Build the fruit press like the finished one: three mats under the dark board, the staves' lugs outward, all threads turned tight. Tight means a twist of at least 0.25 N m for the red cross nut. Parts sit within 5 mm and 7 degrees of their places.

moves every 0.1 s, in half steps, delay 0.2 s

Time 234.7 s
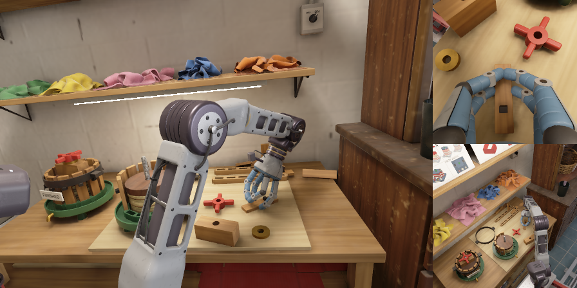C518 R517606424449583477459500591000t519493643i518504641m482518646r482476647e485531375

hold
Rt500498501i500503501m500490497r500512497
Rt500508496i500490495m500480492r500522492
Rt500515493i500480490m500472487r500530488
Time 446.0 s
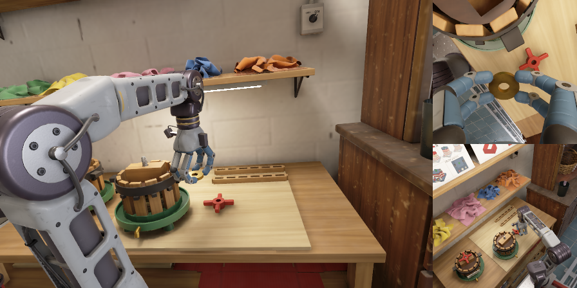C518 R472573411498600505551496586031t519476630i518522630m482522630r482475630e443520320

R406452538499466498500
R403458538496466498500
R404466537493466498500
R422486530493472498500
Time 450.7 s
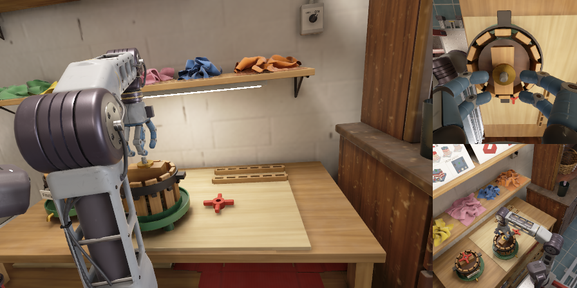C518 R439559424500600500510500599046t519469632i518531632m482531632r482469632e449519334

Rt499464510i500537510m500537510r500463510
Rt500474503m500526503
Rt500485499i500512499m500512499
hold
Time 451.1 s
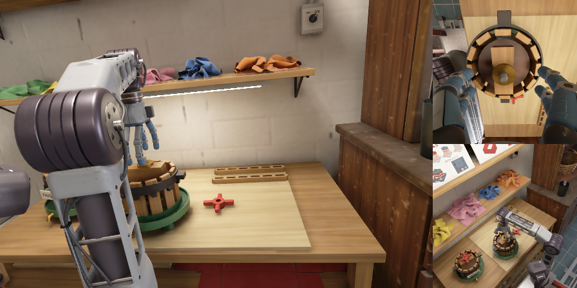C518 R439559424500600500510500599124t518431647i518571647m482571647r482429647e449519334

Rr500499500
R504500499t500504500i500498500m500498500r500502500
R524502502500496500500t500509500i500495500m500495500r500505500
R548504503499492498500t500511500i500492500m500492500r500508500
R566504504497488500500t500511500i500490500m500490500r500510500
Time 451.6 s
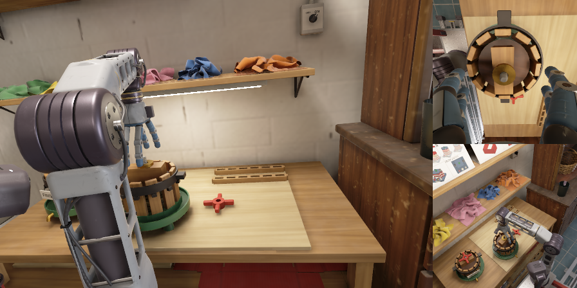C518 R440559424500600500510500599126t518429647i518573647m482573647r482427647e449519334

R574504503497486500500t500508500i500489500m500490500r500510500
R575506502498486501500t500506500i500489500m500489500r500511500
R575510502498486501500t500504500i500489500m500489500r500511500
R575518502500488503500t500504500i500489500m500489500r500511500
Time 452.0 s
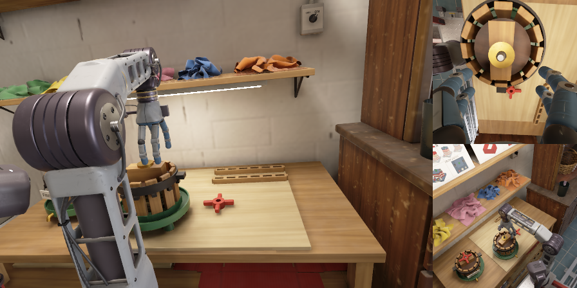C518 R453559425500600498501502600103t518442647i518560647m482561647r482439647e449519335

R574526503500490503500t500505500i500489500m500489500r500511500
R568536503500492503500t500507500i500489500m500489500r500511500
R561544503500494503500t500508500i500489500m500489500r500511500
R555552505501498504500t500508500i500488500m500488500r500511500
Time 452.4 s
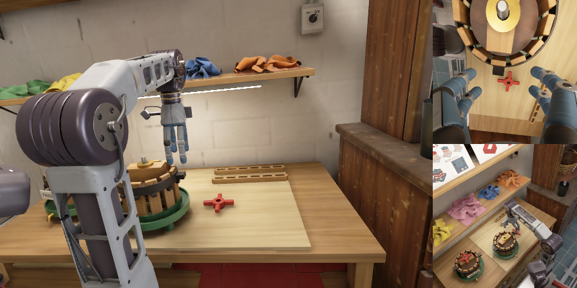C518 R468564425497600498493502600084t518447647i518547647m482548647r482453647e449519338

R551556506501502504500t500508500i500488500m500488500r500511500
R545560506500506500500t500508500i500495500m500495500r500505500
R541562506500510497500t500509500i500495500m500495500r500505500
R535566509502514496500t500509500m500497500r500504500
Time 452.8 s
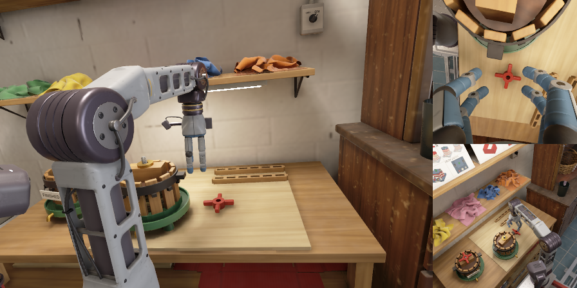C518 R479574426494600498492502600061t518457647i518534647m482534647r482465647e450519341

R532568508501516494500t500503500i500493499m500493499r500507499
R526570510501516494500t500516496i500474492m500474492r500526492
R522570508501516494500t500502500i500499500m500499500r500501500
R515566506501514494500t500502500i500506501
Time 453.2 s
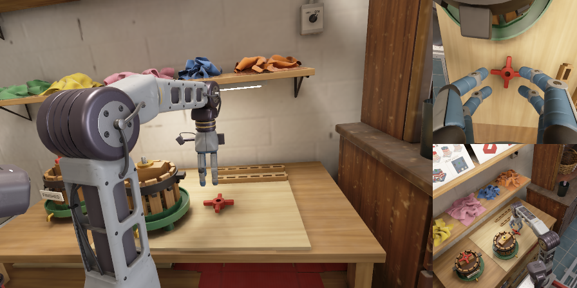C518 R486588428497600499502502600047t518466647i518528646m482529646r482471647e451519344

R511554504502510496500m500513503
R505534503r500494501
hold
hold
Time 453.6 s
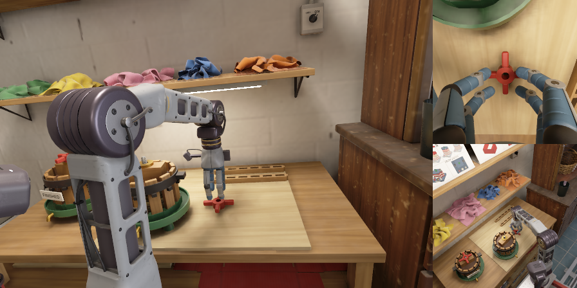C518 R489600430499600500511501599042t518470646i518529646m482528646r482472647e452519346

hold
R502514499500502497500
R502528499500504497500
R499534498
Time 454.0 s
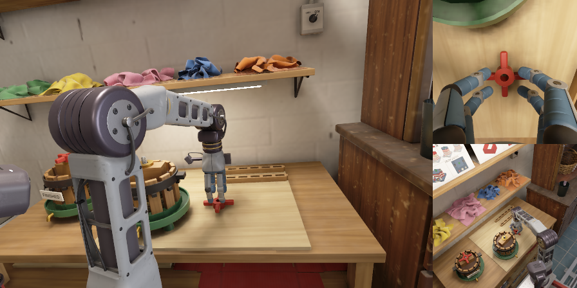C518 R489602430500600500511500599044t518470646i518530646m482530646r482470647e452519346

R499530498
R500518500
hold
R500500500
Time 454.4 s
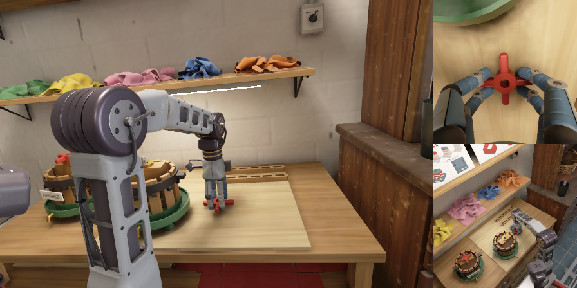C518 R489608429500600500512500599044t518470646i518530646m482530646r482470647e453519347

hold
Rt500501500i500499500m500499500r500502499
Rt500504500i500495500m500495500r500506499
Rt500508500i500492500m500492500r500509500
Rt500510500i500489500m500489500r500511500
Rt500511500i500489500m500488500r500511500
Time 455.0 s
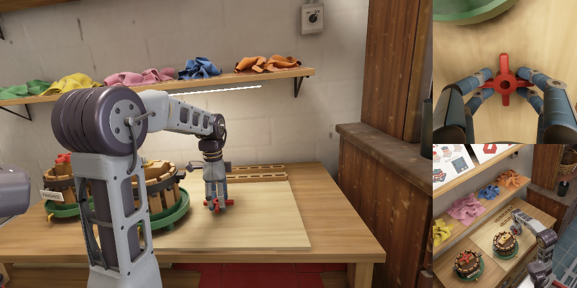C518 R489608429500600500512500599036t518474646i518526646m482526646r482475646e453519347

Rt500503500i500498500m500498500r500501500
Rt500506498i500490497m500490497r500510497
Rt500515493i500476489m500476489r500524489
R500496500t500518492i500473487m500473487r500528487
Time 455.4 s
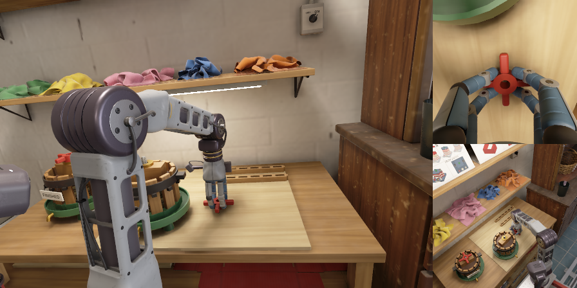C518 R489608429500600500512500599021t518482646i518519646m482519646r482482646e453519347

R500478500m500476488r500525487
R501456502t499517492i500475487m500475487r500527486
R498428504503498500500t499519491i500472485m500472485r500530484
R495406506507498499500t499521489i500468482m500469482r500533481
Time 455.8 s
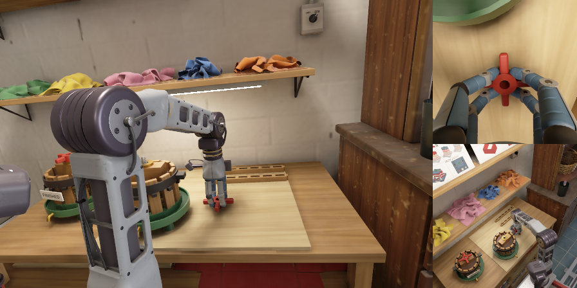C518 R489604430500600500512500599016t519484645i518516645m482516645r482484645e452519346

R489392509510494500500t499523488i500467481m500467481r500535480
R482390509511490501500
R469394506510482500500t499522489
R456398502507474499500
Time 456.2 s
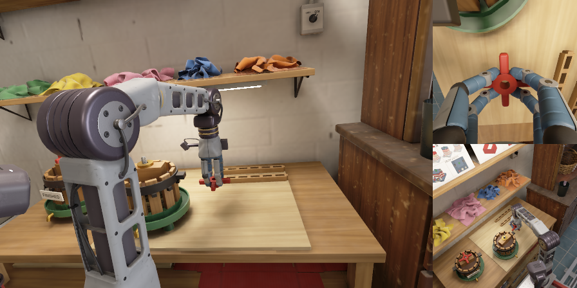C518 R487584431500600506508494599015t519485645i518516645m482515645r482485645e450519342

R442408497502466499500
R430418491499460498500
R419428487496456498500
R411436483492456499500
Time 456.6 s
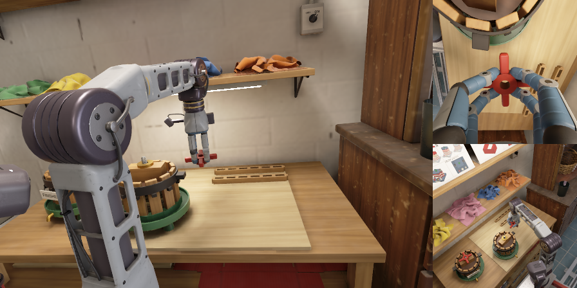C518 R476565431500600509486491599015t519485645i518516645m482515645r482485645e448519337

R405448483490458500500
R401458481492462499500
R396470480493470498500
R397482482494478499500
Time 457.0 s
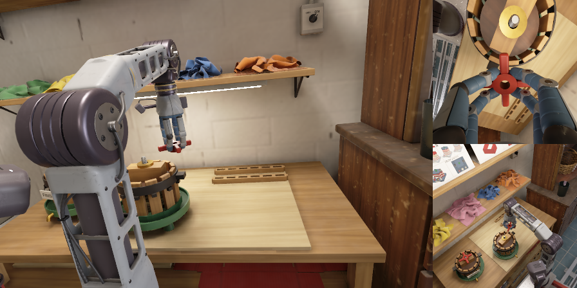C518 R457554427499600503458497591015t519485645i518516645m482515645r482485645e449519336

R415502488496486501500
R440514491497492500500
R469514496
R489506499
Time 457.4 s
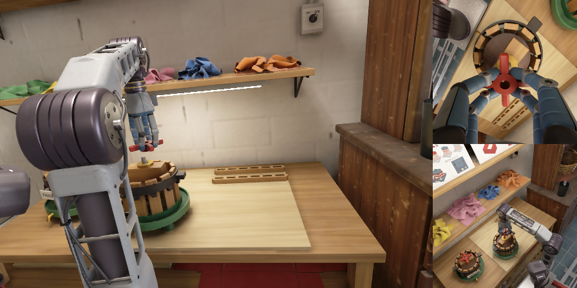C518 R440553424500600500448500585015t519485645i518516645m482515645r482485645e449519335

hold
hold
R500508500500500503500
R500518500
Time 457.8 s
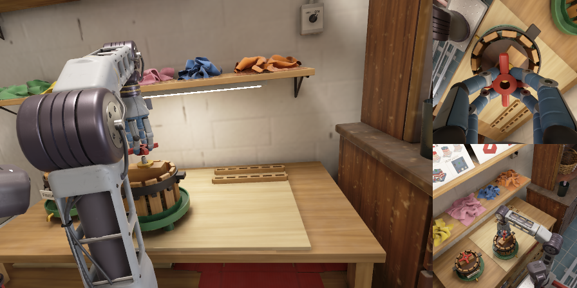C518 R439554424500600500447500585015t519485645i518516645m482515645r482485645e449519335

R501522502
R501516502500502500500
R500508500500514500500
R500504500500532500500
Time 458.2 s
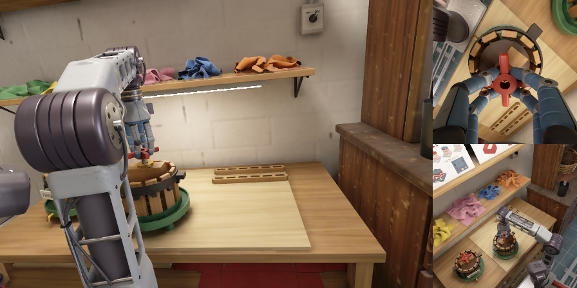C518 R439558424499600499448500585015t519485645i518516645m482515645r482485645e449519334

R500504500498556501500
R500504500498576501500
R500504500497588500500
R500504500499592498500
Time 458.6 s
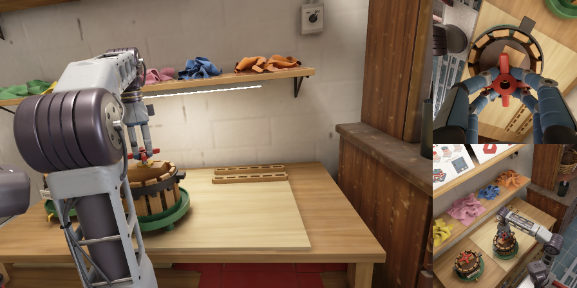C518 R439558424499600500480500598015t519485645i518516645m482515645r482485645e449519334

R500504500500592500500
R500504500500592500500i501467481m501468482r501534480
R500504500498592501500
R500504500498590501500
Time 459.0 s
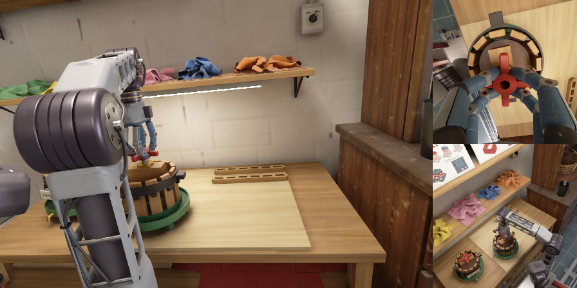C518 R439558424500600500542500591015t519485645i518516645m482515645r482485645e450519334

R500504500500576500500
R500504500500558500500
R500504500500532500500i501467481m501468482r501535480
Ri501467481m501468482r501534480
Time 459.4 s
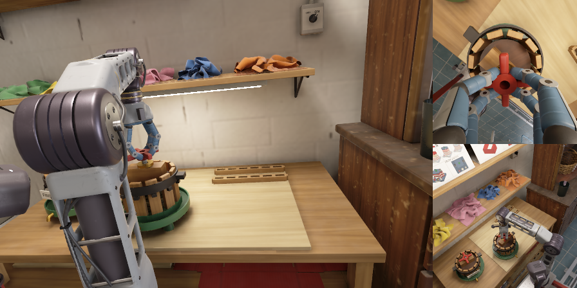C518 R439558424500600500582500557015t519485645i518516645m482515645r482485645e450519333

Ri501467481m501468482r501534480
Ri501467481m501468482r501534480
Rt499517492i501474487m501475488r501527486
Rt500506498i500491497m500491497r500510497
R500502500t500499500i500500501m500500501r500500501
Ri500501500m500501500r500499500
R500498500t500499500
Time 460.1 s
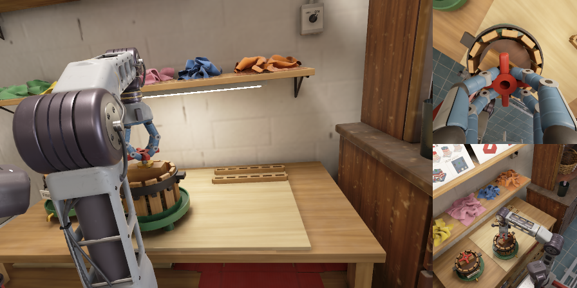C518 R439558424500600500585500553018t519484645i518517646m482517646r482484646e450519333

R500488500i500500499m500500499r500500499
R500476500501500502500t500498499i500502499m500502499r500498499
R500472500508490507500t499492500i500507500m500507500r500492500
R500476497516478510500t499486501i500513501m500513501r500486501
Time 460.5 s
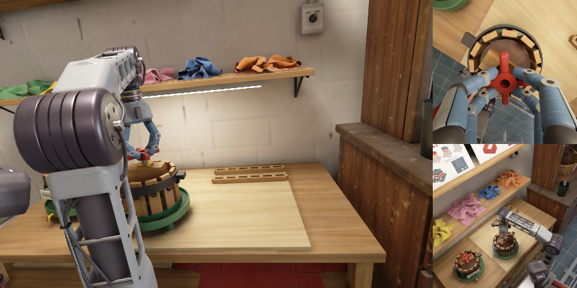C518 R439556424499600500585500553022t520482645i518519645m482519645r482481646e450519334

R499480493528466516500t499486501i500514501m500514501r500486501
R499480493537458522500t500487501i500513501m500513501r500487501
R499480493540454522500m500509500
R501484494538456519500i500505500r500495500
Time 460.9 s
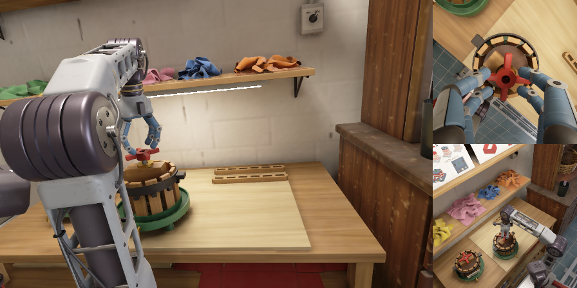C518 R438551423487598516572498570051t519466646i518533646m482532646r482467646e449520324

R501488494534462517500m500503500
R501494494529464518500
R501496494528464516500
R500498497529466515500
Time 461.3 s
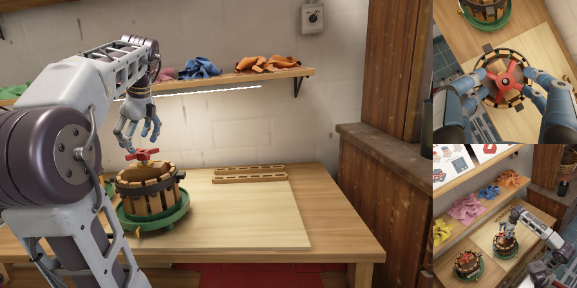C518 R438549422467589532550488586060t519462646i518538646m482538646r482462647e445522314

R499498496528470513500
R500504497524476512500
R500518497515486506500
R499532498
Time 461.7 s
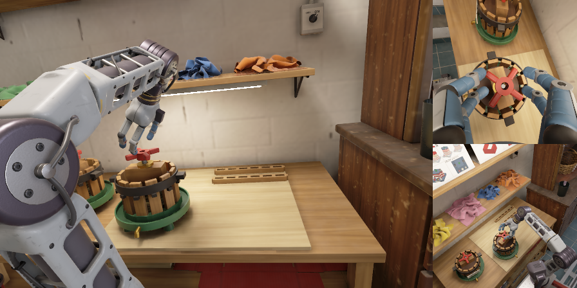C518 R437548422451578539533475591060t519462646i518538646m482538646r482462647e440523311

R499524498
R500510500
hold
hold
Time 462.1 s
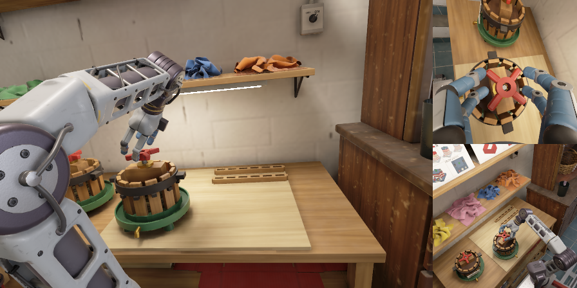C518 R437553422450576540531473591060t519462646i518538646m482538646r482462647e439523310

R480500510
R463502524
R457502546
R469502567
R500504581
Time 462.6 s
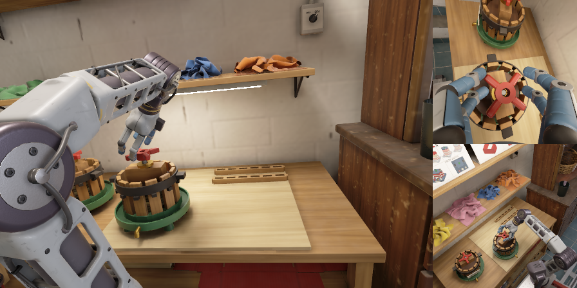C518 R432553425450577540531473591060t519462646i518538646m482538646r482462647e443522312

R533504578
R567502554
R592506520r500506500
R589508474r500502500
